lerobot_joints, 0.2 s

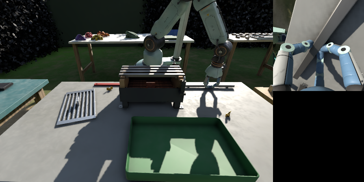R joints -44 25 116 0 37 53, 240 310 15, -18 2 -98, 97 -15 -18, 12, tips 0 -21 145, 5 9 141, -6 9 141. Torso joints 163. Base. Camera 996 -228 451, -86 8 -50, 10 99 -2
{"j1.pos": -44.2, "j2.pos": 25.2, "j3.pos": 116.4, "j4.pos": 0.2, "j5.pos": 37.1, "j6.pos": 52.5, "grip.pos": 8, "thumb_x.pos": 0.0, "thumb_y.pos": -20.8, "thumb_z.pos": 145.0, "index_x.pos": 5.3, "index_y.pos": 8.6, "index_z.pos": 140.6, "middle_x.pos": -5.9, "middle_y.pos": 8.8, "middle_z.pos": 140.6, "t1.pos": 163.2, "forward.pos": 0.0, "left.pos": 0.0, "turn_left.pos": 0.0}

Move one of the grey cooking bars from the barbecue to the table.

{"j1.pos": -44.2, "j2.pos": 25.2, "j3.pos": 116.4, "j4.pos": 0.2, "j5.pos": 37.2, "j6.pos": 52.5, "grip.pos": 0, "thumb_x.pos": 0.0, "thumb_y.pos": -5.8, "thumb_z.pos": 138.0, "index_x.pos": -0.7, "index_y.pos": 1.6, "index_z.pos": 135.5, "middle_x.pos": 0.1, "middle_y.pos": 1.8, "middle_z.pos": 135.6, "t1.pos": 163.3, "forward.pos": 0.0, "left.pos": 0.0, "turn_left.pos": 0.0}
